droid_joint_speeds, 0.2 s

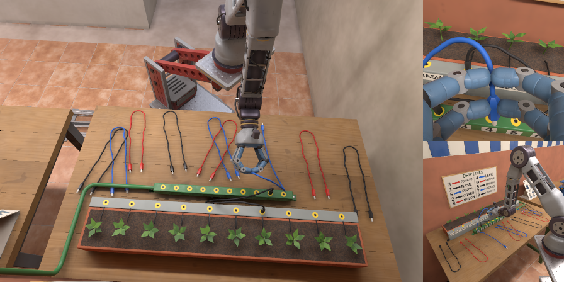R joints 40 35 139 7 -61 82, 691 -396 164, 63 -67 -40, -69 -71 12, 0, tips 18 -9 131, 18 6 130, -18 10 132, -18 -11 132. Torso joints 450. Base. Camera 810 -716 939, -33 36 -87, 72 69 1

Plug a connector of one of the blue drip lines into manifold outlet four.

[-0.02, 1.03, -0.31, 0.13, -1.75, 0.55, 1.00, 0.000, 0.000, 0.000, 0.000, 0.000, 0.000, 0.000, 0.000, 0.000, 0.000, 0.000, 0.000, 0.000, 0.000, 0.000, 0.00]
